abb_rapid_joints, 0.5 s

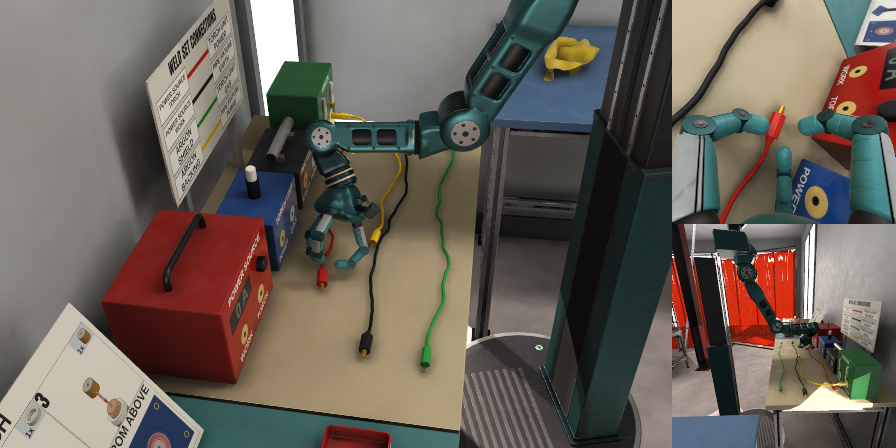R joints 9 20 71 34 -113 -13, 512 89 38, 38 60 -70, 92 -16 36, 37, tips 0 -27 136, 23 13 136, -23 13 136. Torso joints 789. Base. Camera 543 1099 943, -5 -78 -62, -99 10 -5
MoveAbsJ [8.6,20.1,71.1,34.0,-113.2,-12.9], vmax, fine, tool0;
g_MoveTo 36.6;
Set_thumb [0.0,-27.2,136.2];
Set_index [22.8,13.2,135.9];
Set_middle [-22.9,13.2,136.2];
Set_torso [789.2];
Set_base [0.0,0.0,0.0];

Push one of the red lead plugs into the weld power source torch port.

MoveAbsJ [8.4,22.6,67.4,31.9,-114.7,-17.2], vmax, fine, tool0;
g_MoveTo 37.9;
Set_thumb [0.0,-27.1,136.5];
Set_index [23.6,14.1,136.5];
Set_middle [-23.7,14.1,136.4];
Set_base [0.1,0.0,0.0];
